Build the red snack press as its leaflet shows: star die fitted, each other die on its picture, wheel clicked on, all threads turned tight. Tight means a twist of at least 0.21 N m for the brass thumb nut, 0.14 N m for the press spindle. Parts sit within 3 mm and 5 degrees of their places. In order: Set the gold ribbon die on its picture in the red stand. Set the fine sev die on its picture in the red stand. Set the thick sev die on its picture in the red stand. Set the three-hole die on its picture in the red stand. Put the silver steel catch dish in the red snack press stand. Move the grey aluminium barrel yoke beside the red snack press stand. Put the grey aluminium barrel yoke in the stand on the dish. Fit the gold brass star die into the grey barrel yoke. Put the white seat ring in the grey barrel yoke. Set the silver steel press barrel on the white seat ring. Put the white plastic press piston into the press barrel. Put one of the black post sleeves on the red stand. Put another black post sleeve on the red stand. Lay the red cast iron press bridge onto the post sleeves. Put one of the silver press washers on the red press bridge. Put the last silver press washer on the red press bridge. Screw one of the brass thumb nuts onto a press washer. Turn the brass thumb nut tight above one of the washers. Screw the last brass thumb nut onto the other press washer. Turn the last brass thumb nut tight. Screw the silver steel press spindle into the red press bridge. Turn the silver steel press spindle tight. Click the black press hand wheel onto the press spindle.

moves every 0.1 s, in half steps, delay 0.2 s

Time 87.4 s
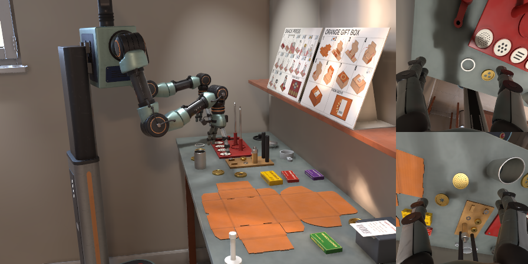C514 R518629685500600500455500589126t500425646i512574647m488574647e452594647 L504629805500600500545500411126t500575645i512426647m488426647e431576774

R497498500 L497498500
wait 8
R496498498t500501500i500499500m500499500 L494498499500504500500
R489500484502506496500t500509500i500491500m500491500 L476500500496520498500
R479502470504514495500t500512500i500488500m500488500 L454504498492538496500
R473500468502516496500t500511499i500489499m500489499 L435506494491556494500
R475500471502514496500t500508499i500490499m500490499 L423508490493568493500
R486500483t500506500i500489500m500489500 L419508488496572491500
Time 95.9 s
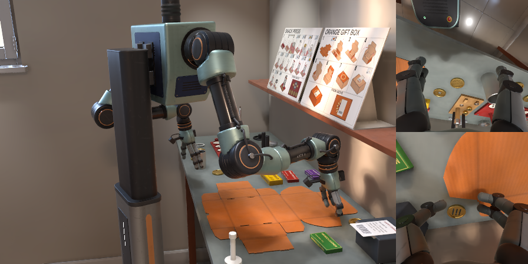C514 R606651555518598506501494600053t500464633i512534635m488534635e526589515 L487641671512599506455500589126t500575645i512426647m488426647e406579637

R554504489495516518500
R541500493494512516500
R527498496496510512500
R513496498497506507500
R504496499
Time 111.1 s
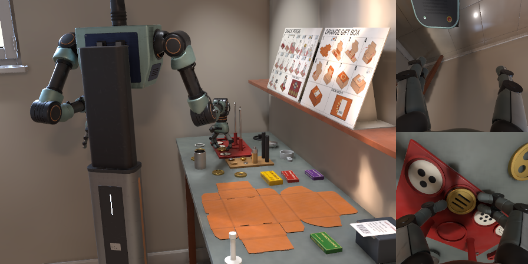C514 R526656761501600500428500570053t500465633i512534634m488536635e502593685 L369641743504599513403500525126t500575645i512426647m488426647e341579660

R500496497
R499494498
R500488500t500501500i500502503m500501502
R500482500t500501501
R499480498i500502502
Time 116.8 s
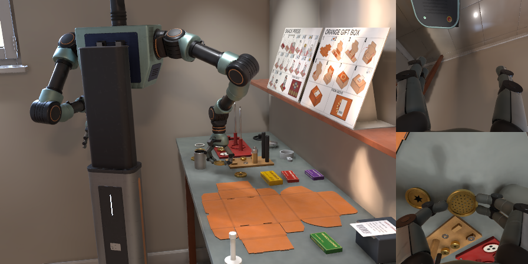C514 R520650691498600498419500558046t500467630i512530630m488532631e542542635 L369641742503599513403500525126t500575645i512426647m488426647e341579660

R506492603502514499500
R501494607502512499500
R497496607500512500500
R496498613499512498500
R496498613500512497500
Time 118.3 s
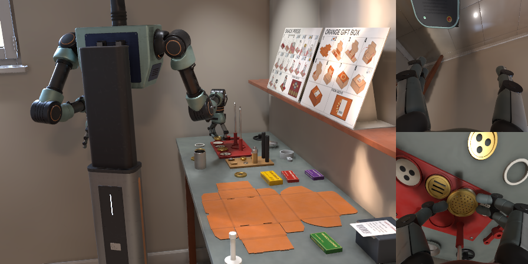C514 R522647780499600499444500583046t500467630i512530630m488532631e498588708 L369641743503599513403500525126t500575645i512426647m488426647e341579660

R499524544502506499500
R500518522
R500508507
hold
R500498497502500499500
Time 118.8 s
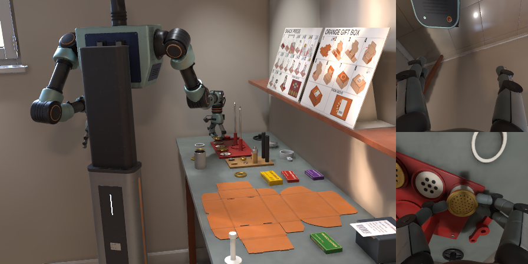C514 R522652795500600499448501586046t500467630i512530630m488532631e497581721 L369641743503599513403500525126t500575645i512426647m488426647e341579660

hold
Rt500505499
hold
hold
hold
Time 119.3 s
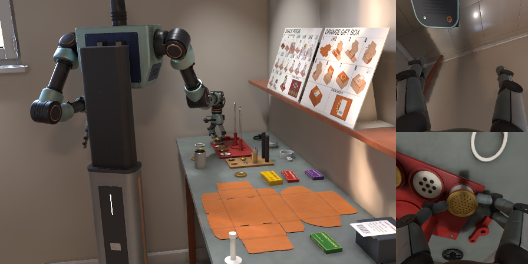C514 R522653795500600500448500586047t500467630i512530630m488532631e497581721 L369641743503599513403500525126t500575645i512426647m488426647e341579660

hold
hold
R500506497
R500514497
R500516497
R499514498t500505499i500497499m500496499
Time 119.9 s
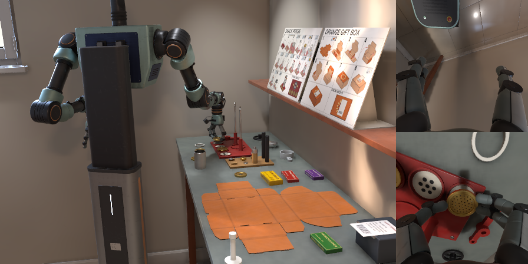C514 R522655795500600500448500586047t500467630i512530630m488531630e497581721 L369641743503599513403500525126t500575645i512426647m488426647e341579660

R499508498t500502500i500499500m500499500
Rt500499501i500501500m500501500
Rt500498503i500502501m500502502
Rt500496505i500505506m500505506
Ri500506507
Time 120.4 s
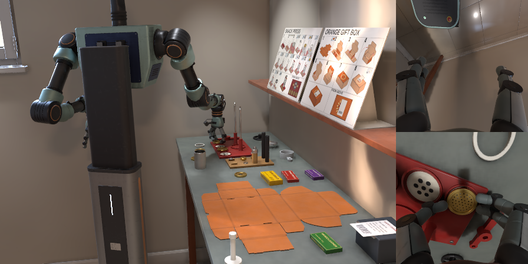C514 R522657795500600500448500586048t500466632i512531630m488532631e497580722 L369641743504599513403500525126t500575645i512426647m488426647e341579660

Ri500504505
Rt500497501
hold
hold
Rt500496500
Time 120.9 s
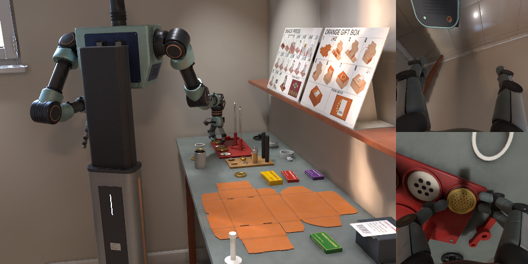C514 R522656795500600500448500586054t500466633i512537637m488537637e497580722 L369641743504599513403500525126t500575645i512426647m488426647e341579660

R501502494
R501500494t500496500
R499498496
R500494497t500498502
R499488498t500500503
R499482498
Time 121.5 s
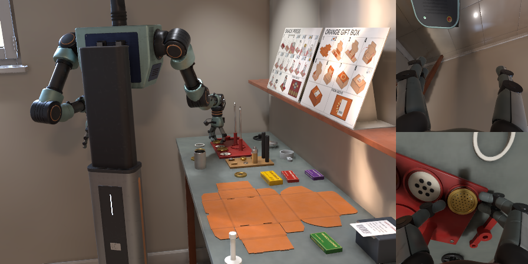C514 R522656795500600500448500586057t500462633i512537637m488537637e497580721 L369641743503599513403500525126t500575645i512426647m488426647e341579660

R499480498
R500480497
R500488497
R499494498
hold
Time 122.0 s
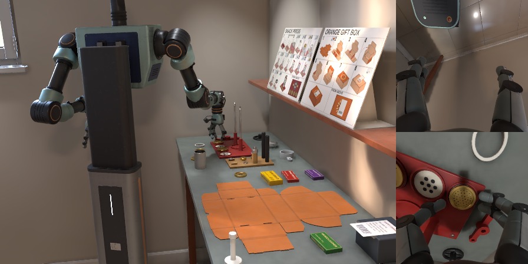C514 R522652795500600500448500586057t500462636i512537637m488537637e497581720 L369641743504599513403500525126t500575645i512426647m488426647e341579660

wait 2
R491476480500496500500t500502498i500498498m500498498
R481456459500492500500t500503499i500498500m500498500
R469462434500486500500t500501498i500499498m500499498
R457478413500482500500t500501500i500499500m500498500
R451492405498480501500t500504499i500497499m500497499
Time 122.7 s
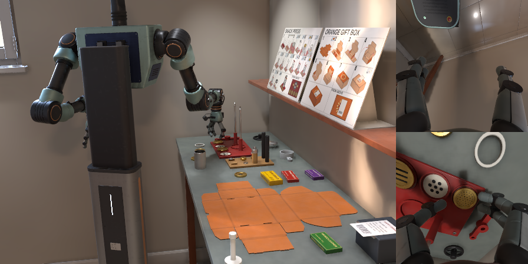C514 R519646790500600500445500583054t500465635i512535636m488535636e495587711 L369641743503599513403500525126t500575645i512426647m488426647e341579660

R450498403498478501500t500499499i500500499m500500499
R450502408500480500500i500501499
R451506405498480501500m500502500
R453506404498478501500
R452508407500478500500
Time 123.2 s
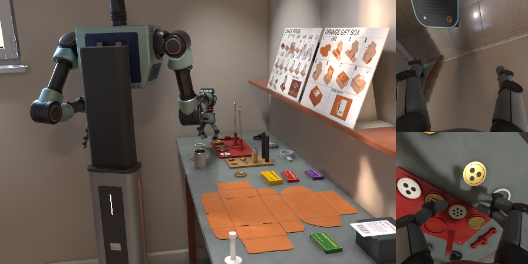C514 R506645764500600501430500571053t500465633i512534635m488534634e485596685 L369641743503599513403500525126t500575645i512426647m488426647e341579660

R452516409500480500500
R455522412498482501500
R466528434498486501500
R481528462499492498500
R489520481500496500500
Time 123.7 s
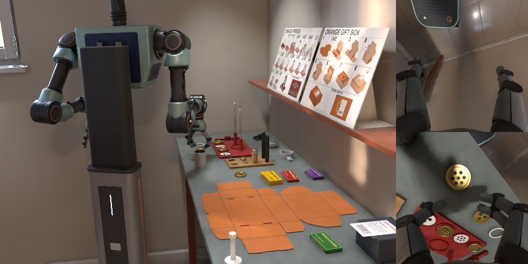C514 R494649740500600500418500557054t500464633i512535635m488535635e473596662 L369641742504599513403500525126t500575645i512426647m488426647e341579660

R497510492500498500500
hold
hold
hold
hold
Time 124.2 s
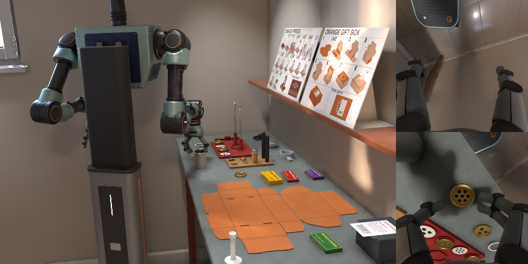C514 R492653736500600500416500554054t500464633i512535635m488535635e471595659 L369641743504599513403500525126t500575645i512426647m488426647e341579660

hold
R498500501
hold
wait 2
R502514499
R502528499
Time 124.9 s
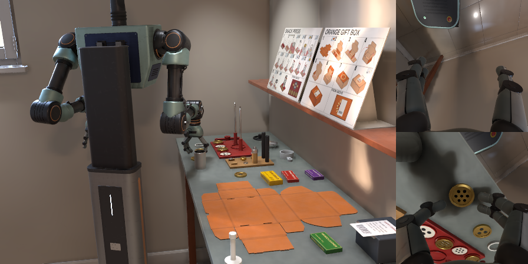C514 R491653736500600500416500554054t500464633i512535635m488535635e471595659 L369641743504599513403500525126t500575645i512426647m488426647e341579660

R500532500
R500530500t500504498i500496496m500496496
R500520500t500506496i500495496m500495496
R502512499t500504498
R500506500t500500501i500500501m500500501
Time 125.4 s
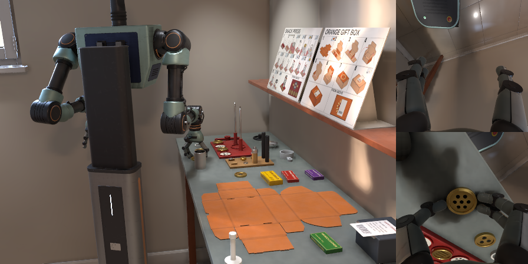C514 R492661736500600500416500554049t500466631i512532632m488532632e471595660 L369641743504599513403500525126t500575645i512426647m488426647e341579660

Rt500502502i500498501m500499501
Rt500506501i500496501m500497501
Ri500496500
Rt500507498i500495498m500495498
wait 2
R499500498
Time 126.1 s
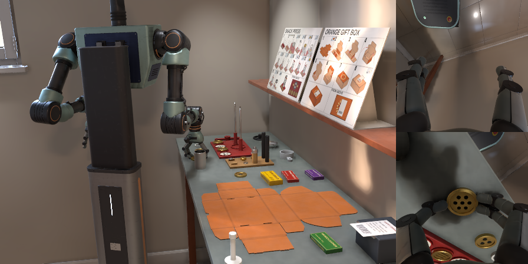C514 R492661736501600500416500554047t500467631i512532632m488531632e471595660 L369641742504599513403500525126t500575645i512426647m488426647e341579660

R499494498
R500488500
R501480502
R507462507500498500500
R515448519500496500500
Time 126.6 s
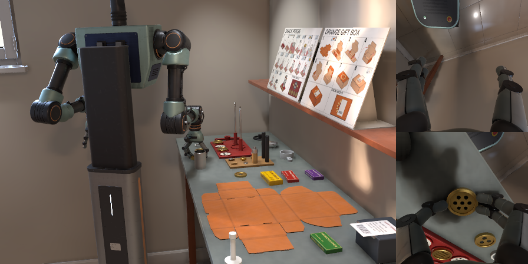C514 R492660736500600500416500554047t500467631i512531631m488531631e471595660 L369641743504599513403500525126t500575645i512426647m488426647e341579660

R535452544500494500500
R555464569500490500500
R563478580498488501500
R564486582500488500500
R564492582500488500500
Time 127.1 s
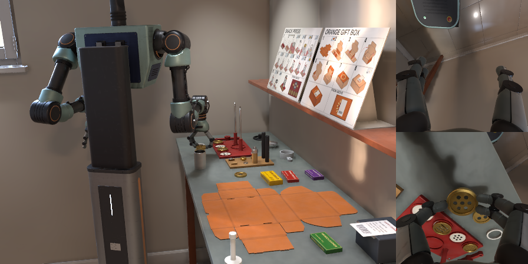C514 R502649750500600500412500548047t500467631i512531631m488531631e484597673 L369641742504599513403500525126t500575645i512426647m488426647e341579660

R564496582500488500500
R563502580502488499500
R559508574502490499500
R544516557502492499500
R530522535502494499500
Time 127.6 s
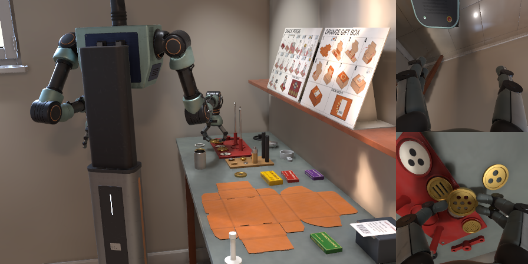C514 R520649772500600500408500538047t500467631i512531631m488531631e497592697 L369641743503599513403500525126t500575645i512426647m488426647e341579660

R513516515
R505506504
R500500500
hold
hold
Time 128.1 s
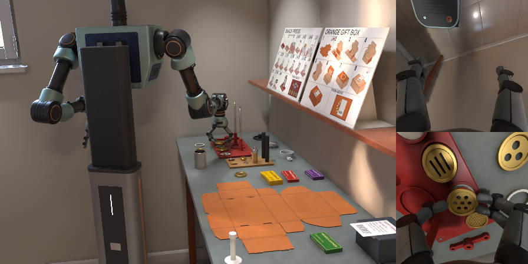C514 R524653778500600500407500536047t500467631i512531631m488531631e499590703 L369641743503599513403500525126t500575645i512426647m488426647e341579660

hold
R499504498
R499512498
R500516497
R500516497t500505499i500497500m500497500
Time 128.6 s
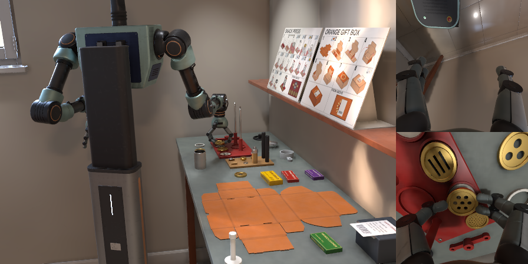C514 R524655778500600500407500536047t500467631i512531631m488531631e499589703 L369641743503599513403500525126t500575645i512426647m488426647e341579660

Rt500502500i500499500m500499500
R499500498t500499501i500501501m500501501
Rt500498502i500502503m500502503
Rt500496505i500503505m500503505
hold
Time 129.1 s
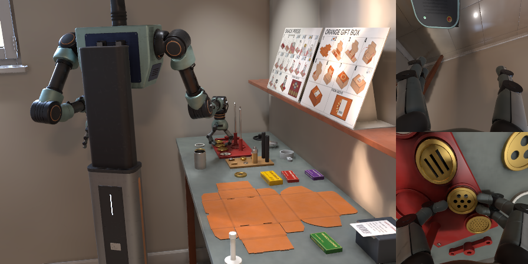C514 R525657778500600500407500536049t500466632i512533633m488532633e499589703 L369641743503599513403500525126t500575645i512426647m488426647e341579660

Rm500503503
Ri500503502
Rt500497501m500502501
hold
Rt500496500i500503502m500499500
hold
R499504496t500499500i500504502
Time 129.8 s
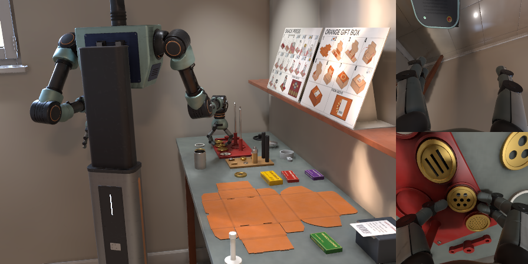C514 R524656778501600500407500536052t500465635i512534636m488535637e499589703 L369641743504599513403500525126t500575645i512426647m488426647e341579660

R499502496t500500501
R499498496t500501501i500504502
R498492497i500504502
R499486498i500501500m500501500
R499480498m500502500
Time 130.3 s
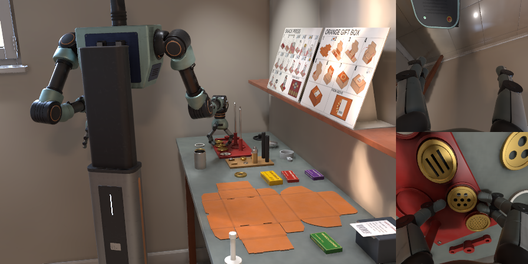C514 R524656778500600500407500536056t500463636i512537638m488534637e499589703 L369641743503599513403500525126t500575645i512426647m488426647e341579660

R500480497t500499500i500499499
R500486497
hold
hold
hold
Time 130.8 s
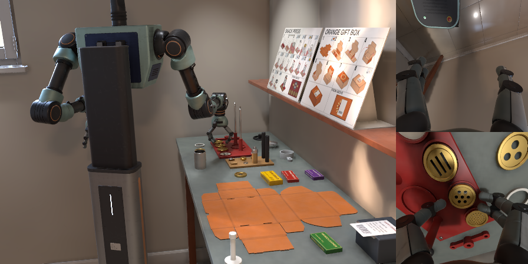C514 R525652778500600500407500536057t500462636i512537637m488536637e499589703 L369641743503599513403500525126t500575645i512426647m488426647e341579660

R480480492500496500500t500502499
R460464484500494500500t500504499i500497500m500498500
R435472477500492500500t500501499i500499500m500500499
R416492471500488500500t500502499i500498499m500498499
R409508468500486500500t500505499i500496499m500496499
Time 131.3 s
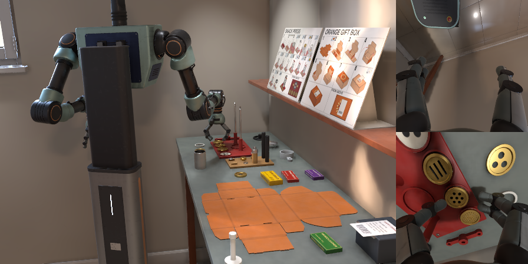C514 R517647775500600500405500532054t500465635i512535637m488535637e494592699 L369641743503599513403500525126t500575645i512426647m488426647e341579660

R416520471498488501500t500507498i500495498m500495499
R439526479498492501500
R461526486500494500500t500496500i500503500m500503500
R480518492t500494500i500504499m500504499
R492506496t500494500
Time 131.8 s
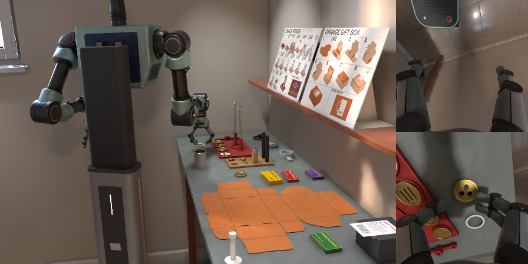C514 R498652769500600500403500523044t500470633i512531635m488531636e478596692 L369641743504599513403500525126t500575645i512426647m488426647e341579660

hold
hold
R499514498
R500528497
R502532499
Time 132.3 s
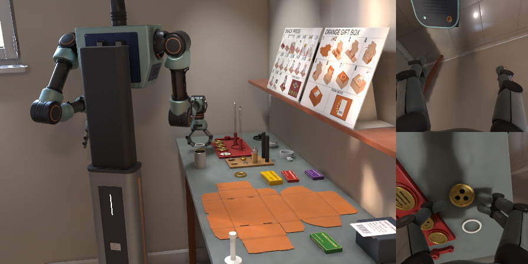C514 R496655769500600500403500522054t500464633i512535635m488535635e477596692 L369641743504599513403500525126t500575645i512426647m488426647e341579660

R502530499t500503497i500496496m500496496
R500520497t500506496i500495496m500495496
R500510497t500505497m500495497
R499506498t500500502i500500501m500500501
Rt500502502i500498501m500499501
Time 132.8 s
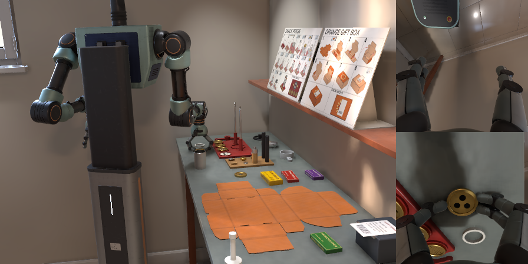C514 R497661769500600500403500522048t500467630i512532631m488532631e477596692 L369641743504599513403500525126t500575645i512426647m488426647e341579660

Rt500505501i500496501m500497501
Rt500506500i500496500
Rt500507498i500495498m500496498
Rm500496498
hold
R499500498
R499494498
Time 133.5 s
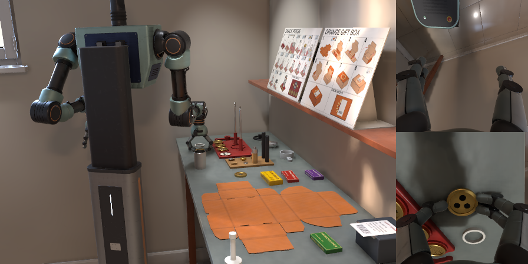C514 R497661769500600500403500522047t500467631i512532631m488531631e477596692 L369641743504599513403500525126t500575645i512426647m488426647e341579660

R499488498
R500480497
R508464490
R519448482
R544452465500502500500
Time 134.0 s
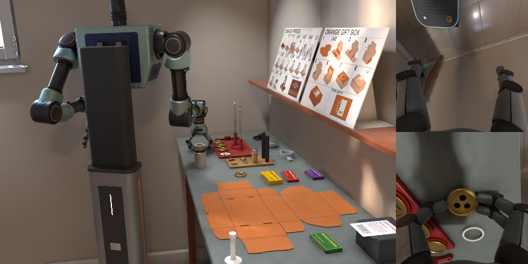C514 R497657768500600500403500522047t500467631i512532631m488531631e478596691 L369641743504599513403500525126t500575645i512426647m488426647e341579660

R567462446500504500500
R581478434500506500500
R581488434500506500500
R579498435500506500500
R576506437
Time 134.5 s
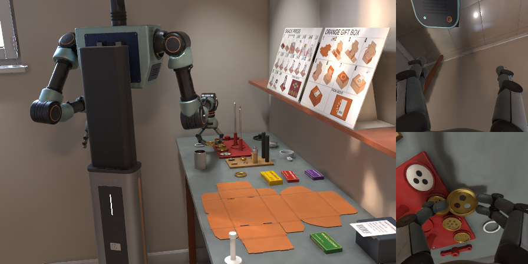C514 R515648754501600500403500526047t500467631i512532631m488531631e496595677 L369641743504599513403500525126t500575645i512426647m488426647e341579660

R556516454500504500500
R537522469
R517516486
R507506493
hold
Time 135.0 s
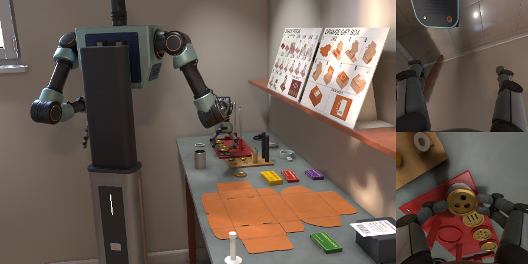C514 R529653743500600500404500529047t500467631i512532631m488531631e511589666 L369641742503599513403500525126t500575645i512426647m488426647e341579660

hold
R499498498
hold
R499500498
R499506498
R499512498
R499516498
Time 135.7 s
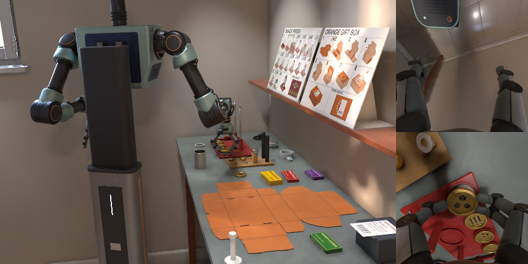C514 R529654743501600500404501529047t500467631i512532631m488531631e510589666 L369641743503599513403500525126t500575645i512426647m488426647e341579660

R499516498t500504498i500496499m500497499
R499508498t500501500i500499500m500499500
Rt500499501i500501501m500501501
Rt500498503i500502503m500502503
Rt500497505i500503505m500503505
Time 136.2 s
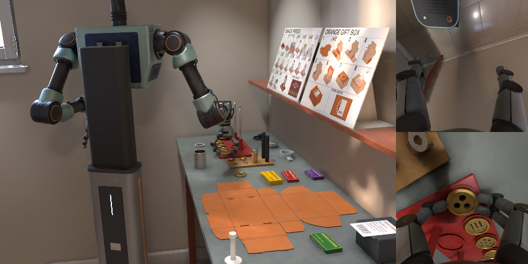C514 R529657743501600500404500529049t500466631i512532632m488532632e509590666 L369641743503599513403500525126t500575645i512426647m488426647e341579660

hold
hold
Ri500503502m500503502
Rt500497501i500503502m500503502
Rt500497500i500504502m500503502
Ri500504502m500503502
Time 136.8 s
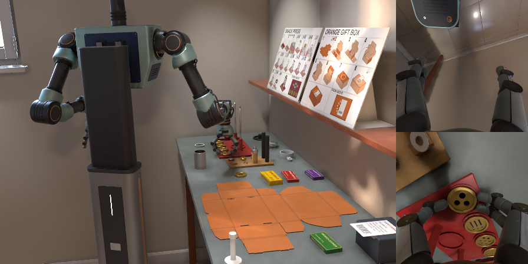C514 R529656743501600501404501529051t500466635i512534636m488534636e510590666 L369641742504599513403500525126t500575645i512426647m488426647e341579660

R499506498m500504502
R499504498t500500501i500504502
R499502498i500504502m500504502
R497500500i500504502
R497494500
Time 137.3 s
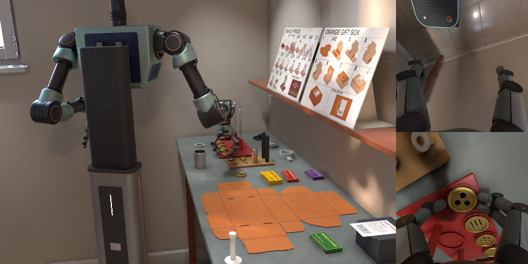C514 R529656743500600501404500529055t500463636i512535637m488535637e510590666 L369641742504599513403500525126t500575645i512426647m488426647e341579660

R497488500i500499499
R499482498m500500499
R499480498t500499500
R499486498
R499494498
